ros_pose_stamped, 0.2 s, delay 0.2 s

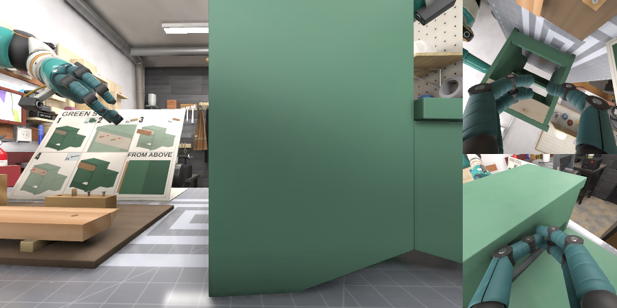R 554 22 1244, 22 85 -47, 97 -25 0, 0, tips 0 -2 142, 12 2 146, -12 1 146. L 413 378 1156, 22 -81 -54, 79 47 -38, 17, tips 0 18 129, 12 -17 131, -12 -16 131. Base. Head 25 0. Camera 189 37 1080, 91 42 0, 42 -91 0
right_pose: {position: {x: 0.5538, y: 0.0216, z: 1.2439}, orientation: {x: -0.678, y: -0.525, z: -0.406, w: 0.316}}
right_gripper: {position: 0.0000}
right_thumb: {thumb_x: 0.0000, thumb_y: -0.0018, thumb_z: 0.1418}
right_index: {index_x: 0.0115, index_y: 0.0021, index_z: 0.1460}
right_middle: {middle_x: -0.0115, middle_y: 0.0008, middle_z: 0.1458}
left_pose: {position: {x: 0.4128, y: 0.3779, z: 1.1562}, orientation: {x: 0.353, y: 0.802, z: -0.373, w: 0.304}}
left_gripper: {position: 0.0174}
left_thumb: {thumb_x: 0.0000, thumb_y: 0.0180, thumb_z: 0.1292}
left_index: {index_x: 0.0115, index_y: -0.0165, index_z: 0.1308}
left_middle: {middle_x: -0.0115, middle_y: -0.0164, middle_z: 0.1307}
base: {forward: 0.0000, left: 0.0000, turn_left: 0.000}
head: {pan: 0.438, tilt: 0.000}

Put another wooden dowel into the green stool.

right_pose: {position: {x: 0.5517, y: 0.0268, z: 1.2437}, orientation: {x: -0.677, y: -0.527, z: -0.405, w: 0.316}}
right_thumb: {thumb_x: 0.0000, thumb_y: -0.0048, thumb_z: 0.1434}
right_index: {index_x: 0.0115, index_y: -0.0015, index_z: 0.1446}
right_middle: {middle_x: -0.0115, middle_y: -0.0007, middle_z: 0.1455}
left_pose: {position: {x: 0.3959, y: 0.4144, z: 1.1277}, orientation: {x: 0.419, y: 0.837, z: -0.267, w: 0.229}}
left_gripper: {position: 0.0179}
left_thumb: {thumb_x: 0.0000, thumb_y: 0.0179, thumb_z: 0.1292}
left_index: {index_x: 0.0115, index_y: -0.0163, index_z: 0.1307}
left_middle: {middle_x: -0.0115, middle_y: -0.0164, middle_z: 0.1300}
base: {forward: -0.0001, left: 0.0000, turn_left: 0.000}
head: {pan: 0.436, tilt: 0.001}
